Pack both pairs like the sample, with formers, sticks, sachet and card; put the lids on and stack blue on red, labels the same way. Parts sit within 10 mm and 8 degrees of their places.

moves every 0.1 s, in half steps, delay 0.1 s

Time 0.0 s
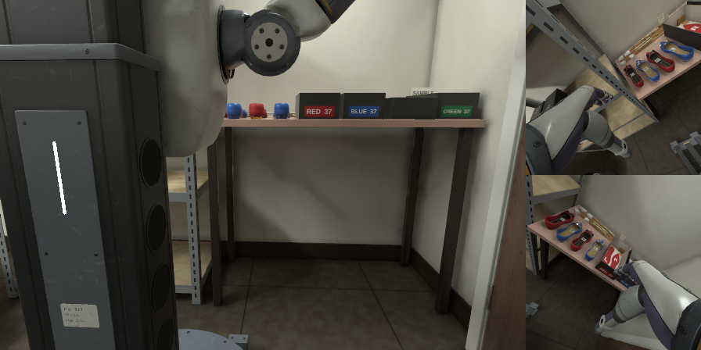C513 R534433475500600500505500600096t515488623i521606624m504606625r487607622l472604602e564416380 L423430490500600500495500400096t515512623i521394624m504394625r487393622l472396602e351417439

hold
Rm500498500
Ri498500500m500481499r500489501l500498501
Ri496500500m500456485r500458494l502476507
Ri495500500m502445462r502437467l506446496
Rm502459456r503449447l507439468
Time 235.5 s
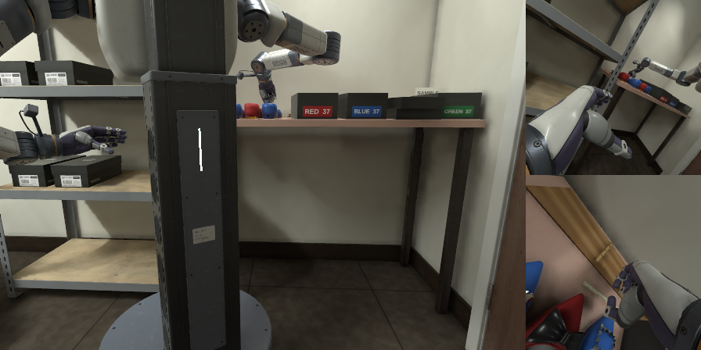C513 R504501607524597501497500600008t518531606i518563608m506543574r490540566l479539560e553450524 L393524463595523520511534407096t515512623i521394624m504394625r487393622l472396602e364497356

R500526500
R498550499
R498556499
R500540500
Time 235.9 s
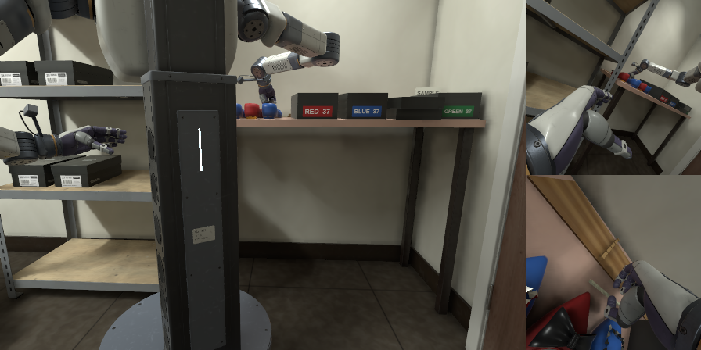C513 R504508606524597501497500600008t518531606i518563608m506543574r490540566l479539560e553451524 L393524463595523520511534407096t515512623i521394624m504394625r487393622l472396602e364497356

R500520500
R500508500
hold
hold
Rt500505500i500496501
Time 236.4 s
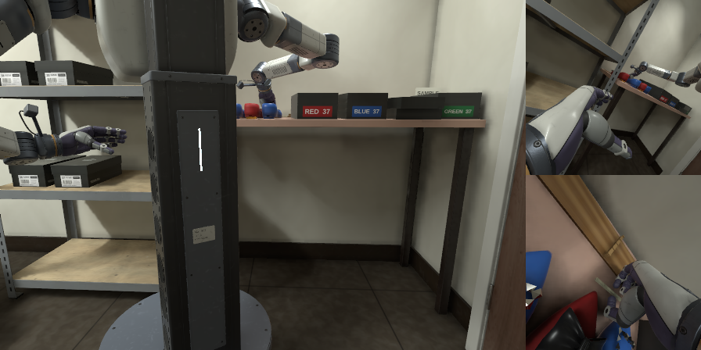C513 R504511607524597501497500600007t518531606i518563607m506543574r490540566l479539560e553452524 L393524463595523520511534407096t515512623i521394624m504394625r487393622l472396602e364497356

hold
Ri500496501
R501502498498500499500i501495500
Rt500501500i501495500
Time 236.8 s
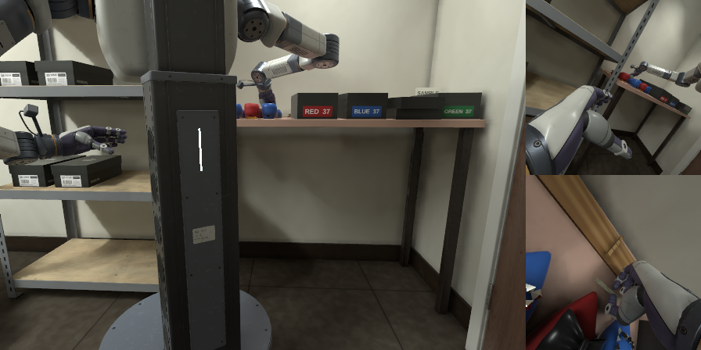C513 R504511607524597501497499600001t518535606i518560608m506543574r490540566l479539560e553452524 L393524463595523520511534407096t515512623i521394624m504394625r487393622l472396602e364497356

Rt500496500i501495500
Ri500495500
Ri500495500
Rt500502499i500499499
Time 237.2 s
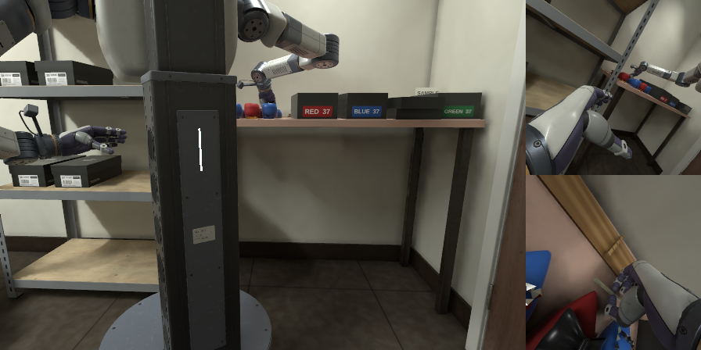C513 R504511607524597501497500600001t517533606i519554608m506543574r490540566l479539560e553452524 L393524463595523520511534407096t515512623i521394624m504394625r487393622l472396602e364497356

Rt500506498i500498498m500500497r500500497l500500498
hold
Rt500503499i500499500m500500497r500500497l501500497
R498492503m500500497r500500497
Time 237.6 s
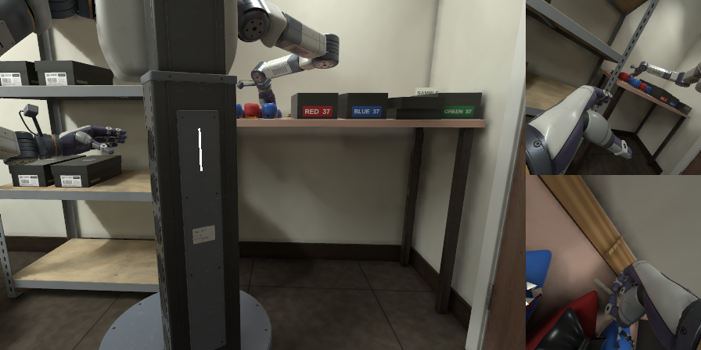C513 R504511606524597501497500600000t517535606i519553607m506543571r490540563l479539558e553452524 L393524463595523520511534407096t515512623i521394624m504394625r487393622l472396602e364497356

R497472508500502500500m500500497r500500497l500500498
R492458529500506500500t500503499i500497499m500500497l500500498
R483458559500510500500r500501498l500501498
R473468579500514500500i501497498m500501498e436528555
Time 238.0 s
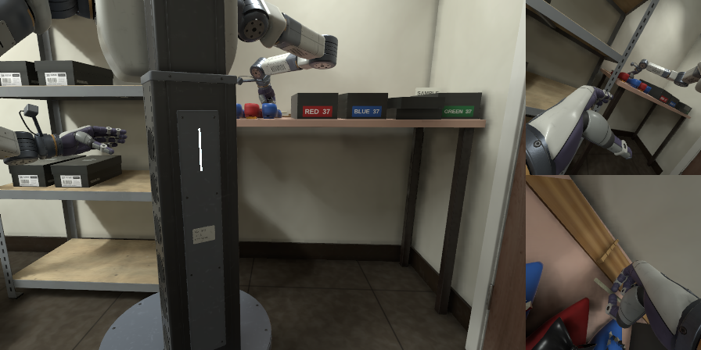C513 R503505610524597500500500600000t517535606i519553608m506544568r490540560l479540555e551453525 L393524462595523520511534407096t515512623i521394624m504394625r487393622l472396602e364497356

R471472585500516500500i501497498l500501499e427524558
R478476573501514498500t501504499i501496498r499501499
R485482553501510498500t501505498m500500499l500500499
R490490532r499501498
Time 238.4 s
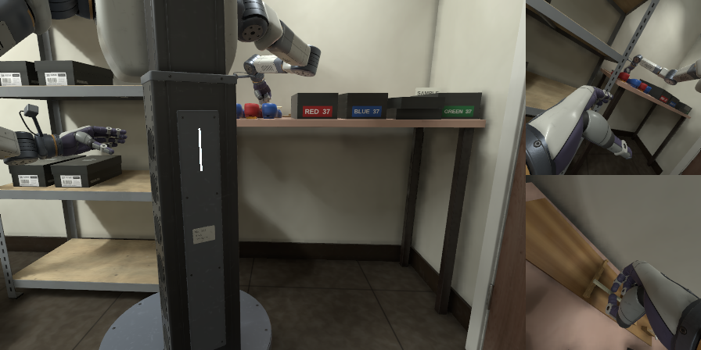C513 R498500625524597497509501600000t517535607i519553608m506544566r490541559l479541554e538458536 L393524463595523520511534407096t515512623i521394624m504394625r487393622l472396602e364497356

R497494515500502500500m500500499l500500498
Rm500500499r500501499
hold
hold
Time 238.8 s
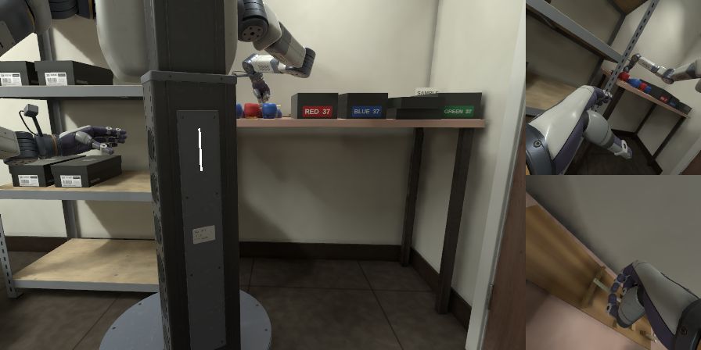C513 R497499628524597497511501599000t518535607i519553608m507544565r490542558l478541552e533458539 L393524463595523520511534407096t515512623i521394624m504394625r487393622l472396602e364497356

R503518502502500504500
R505534503503500507500
R506538502
R504530501
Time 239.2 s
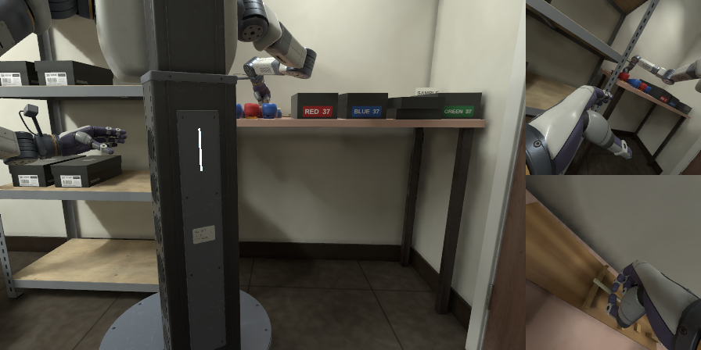C513 R497503629521598498511500599000t518535607i519553608m507544565r490542558l478541552e534459538 L393524463595523520511534407096t515512623i521394624m504394625r487393622l472396602e364497356

R500516500
hold
hold
R500500500
hold
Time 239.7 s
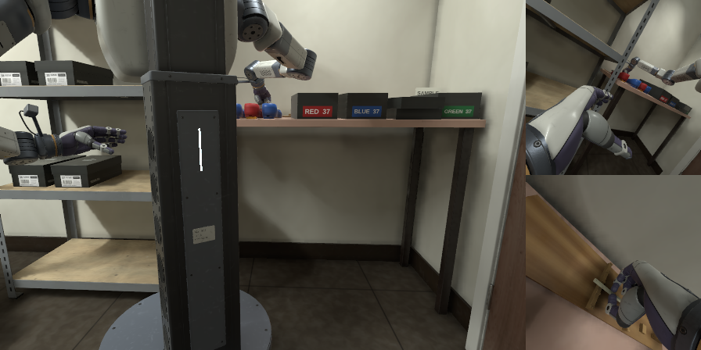C513 R498506629521598498511500599000t518535607i519553608m507544565r490542558l478541552e534461538 L393524463595523520511534407096t515512623i521394624m504394625r487393622l472396602e364497356

Rt500502499i500498499
Rt501500500i500499500
Rt500498500i500502500
Rt500495502i500505500
Rt500493500i499510500m500500502r500500502l500500502
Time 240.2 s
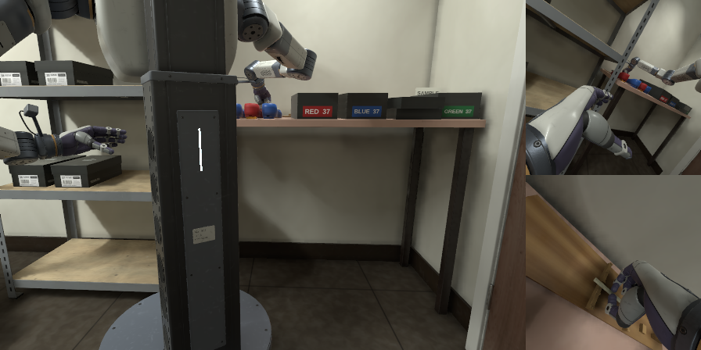C513 R498506629521598498511500599000t518535607i519553608m507544565r490542558l478541552e534461538 L393524463595523520511534407096t515512623i521394624m504394625r487393622l472396602e364497356

Rt500497500m500499505r500500503
Rt500500499m500500506r500498506l501499505
Rm500500506l500499503
R500490500m500500505r500500502l500500503
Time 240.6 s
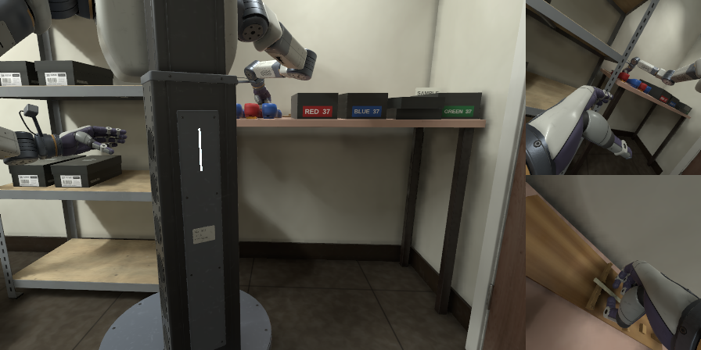C513 R498506629521598498511500599008t518530607i518563608m507544569r490542561l478540555e534461538 L393524463595523520511534407096t515512623i521394624m504394625r487393622l472396602e364497356

R500474500r500500502l500500502
R500462500r500500502
R500464500
R500474500l501500501
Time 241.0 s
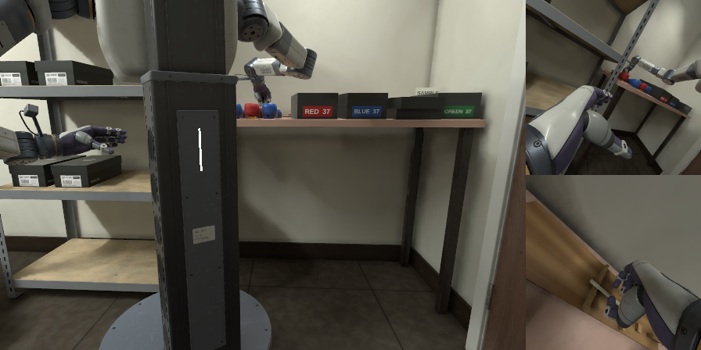C513 R498502629521598498511500599008t518531607i518563608m507544574r490541565l478540558e534459538 L393524463595523520511534407096t515512623i521394624m504394625r487393622l472396602e364497356

Rr500499501
hold
Rl500499501
hold
R502496501t499494500i499506500
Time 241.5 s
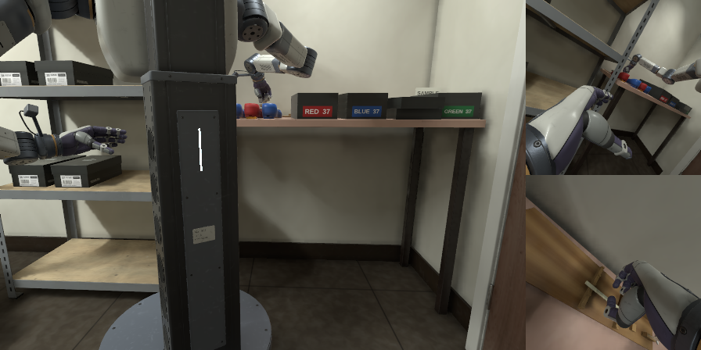C513 R498499629521598498511500599008t518531607i518563608m507544574r490540566l479539559e534459538 L393524463595523520511534407096t515512623i521394624m504394625r487393622l472396602e364497356

R513474499500504500500t499492500i499508500
R531452498500508500500
R572454492500514500500
R610470487500522500500
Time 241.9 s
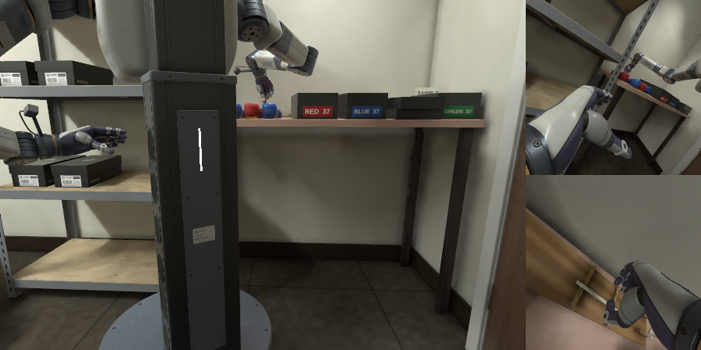C513 R502493629521598497514500599019t517523607i517571608m507544574r490540566l478539560e535457538 L393524463595523520511534407096t515512623i521394624m504394625r487393622l472396602e364497356

R634482484498526499500
R638484485498528499500
R635484486500528497500
R635484486500528497500
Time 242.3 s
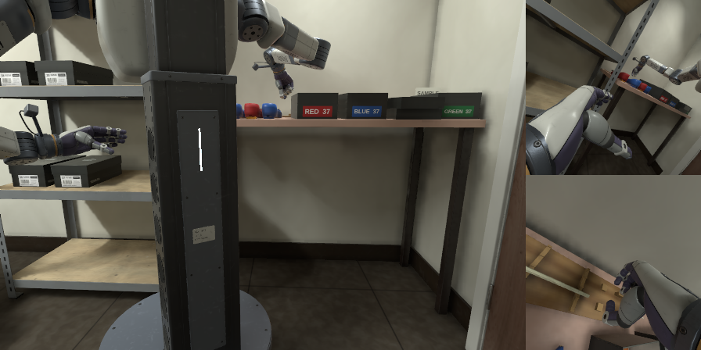C513 R528489625521598493532500595020t517523607i517571608m507544574r490540566l478539560e545452532 L393524463595523520511534407096t515512623i521394624m504394625r487393622l472396602e364497356

R632482486500526497500
R634484484498526499500
R634492484498528499500
R629506484501526498500
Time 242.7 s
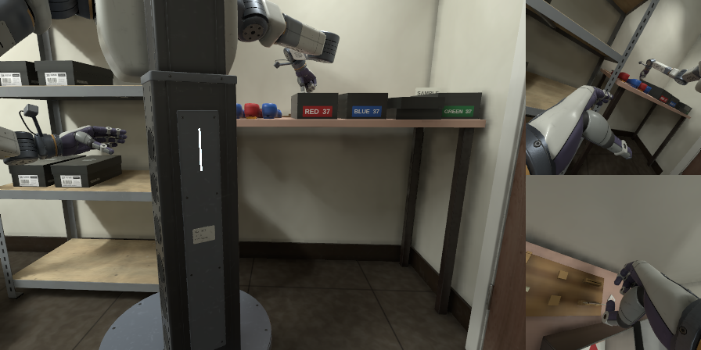C513 R555486622520597488549501587020t517523607i517571608m507544574r490540566l478539560e551448526 L393524463595523520511534407096t515512623i521394624m504394625r487393622l472396602e364497356

R606546489501522498500
R577580491500516497500
R545588495498510499500e498510499
R526568499
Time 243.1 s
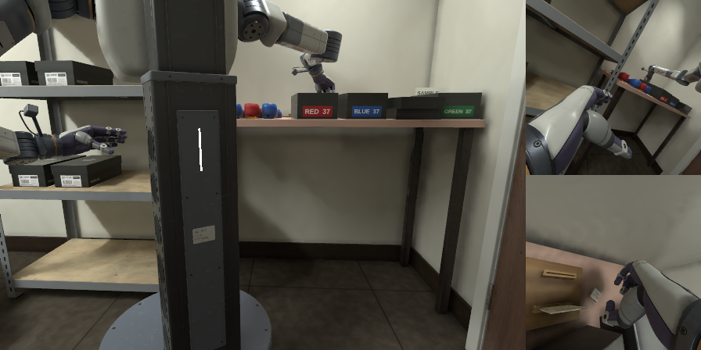C513 R574496620519597485561500579020t517523607i517571608m507544574r490540566l478539560e553448524 L393524463595523520511534407096t515512623i521394624m504394625r487393622l472396602e364497356

R513534499501502498500
R503512500
hold
hold
